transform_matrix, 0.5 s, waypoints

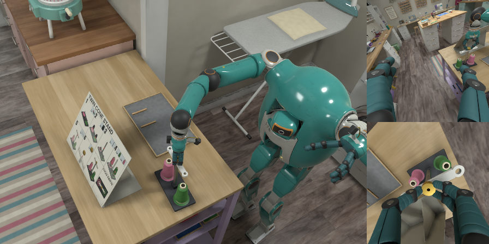R 604 -112 1036, -2 -1 -100, 57 82 -2, 18, tips 0 -19 145, 12 17 146, -12 16 146. L 355 297 1314, 90 -24 -38, -35 -89 -28, 126, tips 0 75 145, 12 -74 147, -12 -74 147. Base. Camera 1137 537 2207, -43 -51 -75, -81 58 7
right matrix: -0.823 0.567 -0.017 0.604 0.567 0.823 -0.010 -0.112 0.009 -0.018 -1.000 1.036; gripper: 0.018; thumb: 0.000 -0.019 0.145; index: 0.012 0.017 0.146; middle: -0.012 0.016 0.146
left matrix: 0.268 -0.354 0.896 0.355 -0.386 -0.892 -0.237 0.297 0.883 -0.283 -0.376 1.314; gripper: 0.126; thumb: 0.000 0.075 0.145; index: 0.012 -0.074 0.147; middle: -0.012 -0.074 0.147
base: 0.000 0.000 0.000

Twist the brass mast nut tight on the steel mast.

right matrix: 0.149 0.989 -0.017 0.601 0.989 -0.149 -0.003 -0.109 -0.005 -0.016 -1.000 1.036; gripper: 0.003; thumb: 0.000 -0.009 0.142; index: 0.012 0.010 0.143; middle: -0.012 0.011 0.145
left matrix: 0.268 -0.354 0.896 0.355 -0.386 -0.892 -0.237 0.298 0.883 -0.282 -0.376 1.313
